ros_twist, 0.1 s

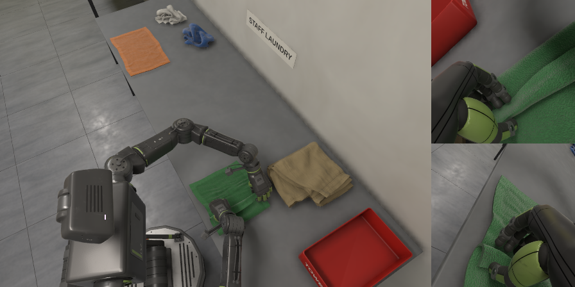R 372 87 25, -2 5 -100, -30 95 6, 23, tips 15 28 124, 21 66 125, 4 66 125, -12 66 122, -28 68 109. L 556 148 24, 1 1 -100, -36 93 0, 23, tips 15 -28 124, 21 -66 125, 4 -66 125, -13 -66 122, -27 -68 109. Base. Camera 360 -273 1166, 4 53 -85, 99 -14 -4

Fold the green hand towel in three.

right_twist: {linear: {x: -0.024, y: 0.064, z: 0.008}, angular: {x: 0.33, y: 0.10, z: 0.01}}
right_gripper: {position: 0.023}
right_thumb: {thumb_x: 0.000, thumb_y: 0.000, thumb_z: 0.000}
right_index: {index_x: 0.000, index_y: 0.000, index_z: 0.000}
right_middle: {middle_x: 0.000, middle_y: 0.000, middle_z: 0.000}
right_ring: {ring_x: 0.000, ring_y: 0.000, ring_z: 0.000}
right_little: {little_x: 0.000, little_y: 0.000, little_z: 0.000}
left_twist: {linear: {x: -0.020, y: 0.068, z: 0.003}, angular: {x: 0.35, y: 0.14, z: 0.00}}
left_gripper: {position: 0.023}
left_thumb: {thumb_x: 0.000, thumb_y: 0.000, thumb_z: 0.000}
left_index: {index_x: 0.000, index_y: 0.000, index_z: 0.000}
left_middle: {middle_x: 0.000, middle_y: 0.000, middle_z: 0.000}
left_ring: {ring_x: 0.000, ring_y: 0.000, ring_z: 0.000}
left_little: {little_x: 0.000, little_y: 0.000, little_z: 0.000}
cmd_vel: {linear: {x: 0.000, y: 0.000}, angular: {z: 0.00}}
